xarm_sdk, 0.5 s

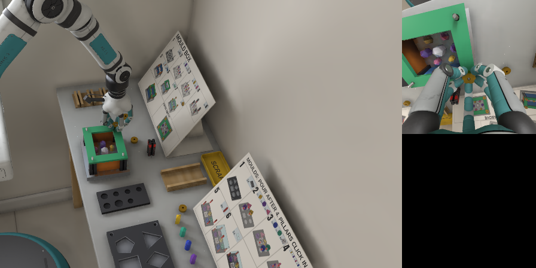R 525 183 103, 0 0 -100, 93 37 0, 20, tips 0 -18 146, 18 -6 147, 11 14 147, -11 14 146, -18 -5 146. Base. Camera 204 -952 1335, 36 60 -72, 92 -36 15
arm.set_servo_cartesian([525.1, 182.7, 103.4, -180.0, 0.2, 111.5])
arm.set_gripper_position(109)
arm.move_thumb(0.0, -18.2, 146.1)
arm.move_index(18.0, -5.9, 147.0)
arm.move_middle(11.0, 14.1, 146.7)
arm.move_ring(-11.5, 14.4, 146.3)
arm.move_little(-17.9, -5.2, 146.4)
base.move(0.0, 0.0, 0.0)

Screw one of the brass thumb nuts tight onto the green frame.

arm.set_servo_cartesian([525.3, 182.7, 104.3, -180.1, 0.2, 51.5])
arm.set_gripper_position(31)
arm.move_thumb(0.0, -3.9, 138.0)
arm.move_index(-3.8, 2.3, 133.5)
arm.move_middle(-3.6, -3.7, 133.1)
arm.move_ring(2.5, -1.1, 134.3)
arm.move_little(4.0, -1.1, 133.4)
base.move(-0.2, -0.2, 0.0)
